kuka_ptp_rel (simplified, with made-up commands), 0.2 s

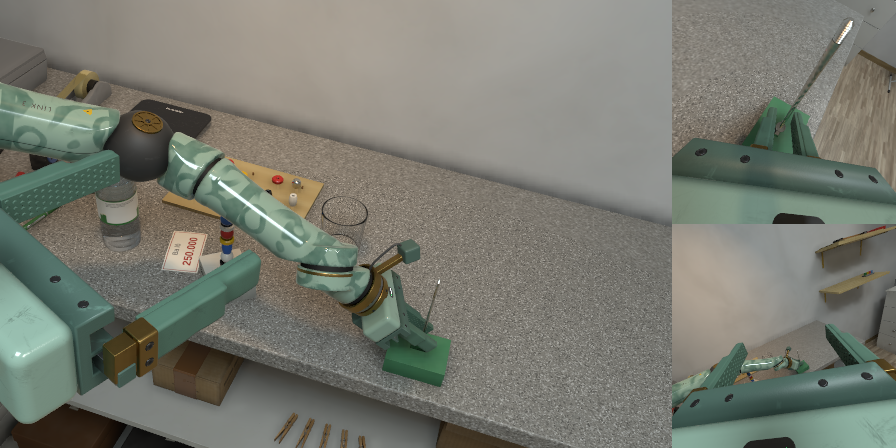R joints 65 66 -1 140 -118 77 15, 373 -216 1447, 80 60 -7, 60 -80 -3, 110. L joints 79 5 -100 44 -146 39 49, 730 57 962, 75 -14 -65, -18 -98 1, 22. Torso joints 400. Base. Camera 375 -514 1699, 25 73 -64, 97 -23 11

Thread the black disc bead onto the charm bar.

L: PTP_REL {A1 0.07, A2 0.22, A3 -0.03, A4 0.38, A5 -0.16, A6 0.13, A7 0.16}
